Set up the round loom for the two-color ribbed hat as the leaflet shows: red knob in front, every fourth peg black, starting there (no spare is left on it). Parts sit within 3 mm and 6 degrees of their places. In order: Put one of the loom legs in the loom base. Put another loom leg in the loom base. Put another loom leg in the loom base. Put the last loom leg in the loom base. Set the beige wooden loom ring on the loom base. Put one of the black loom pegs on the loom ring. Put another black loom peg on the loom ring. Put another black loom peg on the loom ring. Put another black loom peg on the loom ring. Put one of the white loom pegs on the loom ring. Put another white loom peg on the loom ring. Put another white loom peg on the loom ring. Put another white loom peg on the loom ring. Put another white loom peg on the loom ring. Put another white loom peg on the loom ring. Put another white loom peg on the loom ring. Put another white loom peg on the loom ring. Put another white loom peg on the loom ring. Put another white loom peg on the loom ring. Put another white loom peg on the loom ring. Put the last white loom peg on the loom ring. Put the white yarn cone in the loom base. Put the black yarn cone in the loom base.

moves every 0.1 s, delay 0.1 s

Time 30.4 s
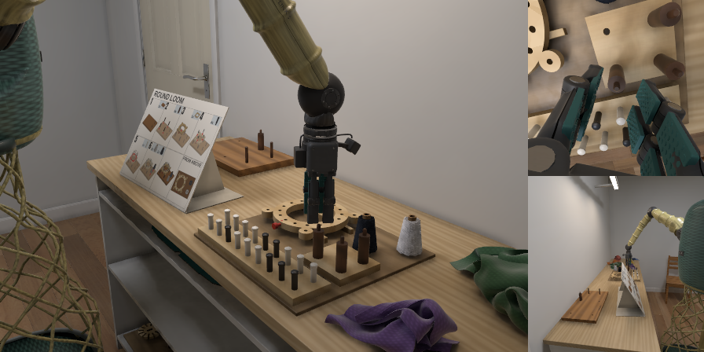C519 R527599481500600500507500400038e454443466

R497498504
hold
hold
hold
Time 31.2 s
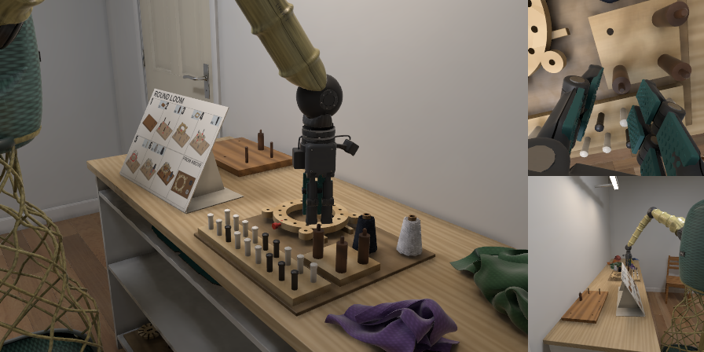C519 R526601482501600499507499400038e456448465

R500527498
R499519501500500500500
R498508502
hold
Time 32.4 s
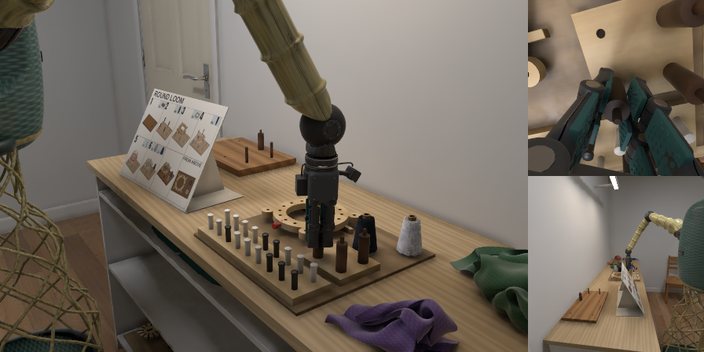C519 R527613481500600500507500400018e460453468

R500495500e498513485
R500488500e495506485
R499480501e493499487
R499474505e491492490
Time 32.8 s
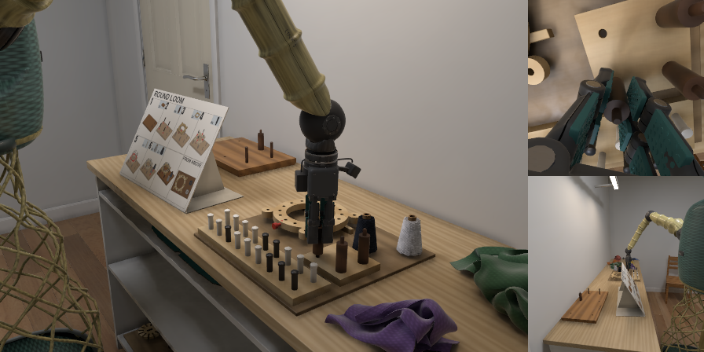C519 R527610481500600500507500400018e459452467

R495468514500499500500e490484498
R491465526500498500500e491477507
R487472538500497500500e495479515
R483481547500496501500e501484521
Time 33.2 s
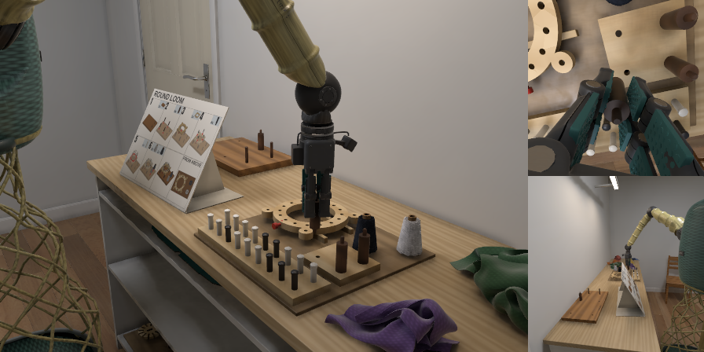C519 R525597487501600500509500400018e454441469

R481489550500496501500e504489524
R482491551500495500500e505490525
R482493550500495500500e504492525
R483492549500496500500e503491526
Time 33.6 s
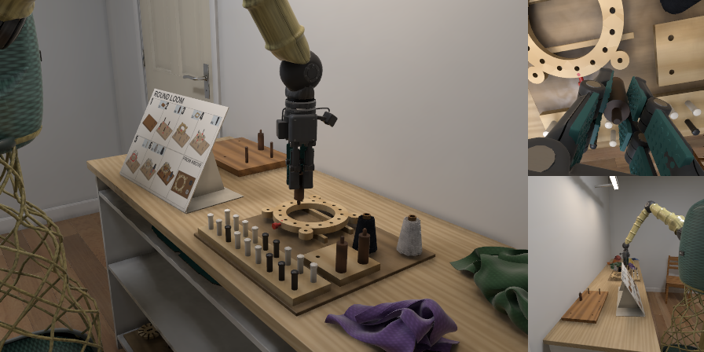C519 R517590508500600500515499401018e455432483

R483493548501496501500e502491528
R484494547501496501500e501489531
R483494548501496500500e500489532
R481491551501496500500e499489533
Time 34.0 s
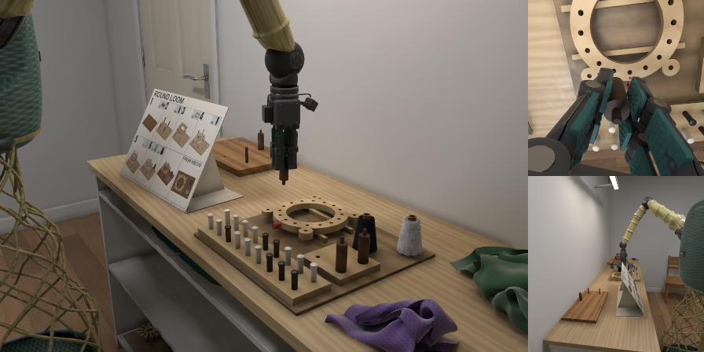C519 R510587530500600499521499402018e456427497

R480489552500496500500e498489534
R480491552500496500500e498491535
R482492550501495500500
R482492549501495501500
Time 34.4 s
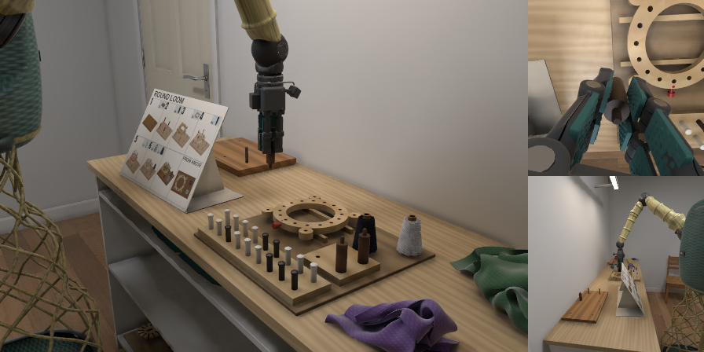C519 R502583553501600499527499404018e456422514

R482492550501496501500
R481491551500496500500
R481491551500496500500e493495533
R482491551501496500500e494496529
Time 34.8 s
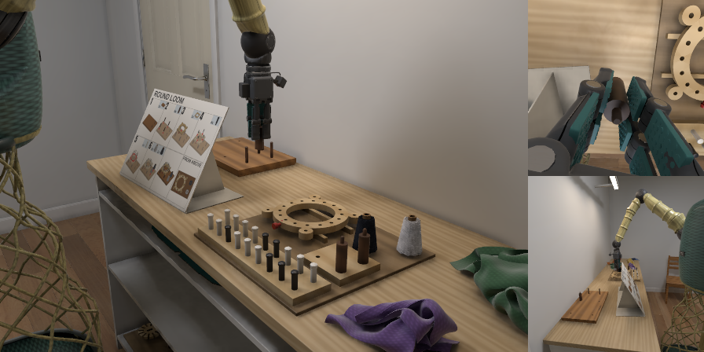C519 R495580574500600499534499406018e453419530

R482492549501496500500e493497529
R482492549501496500500
R482492550500496500500
R482491551500496500500
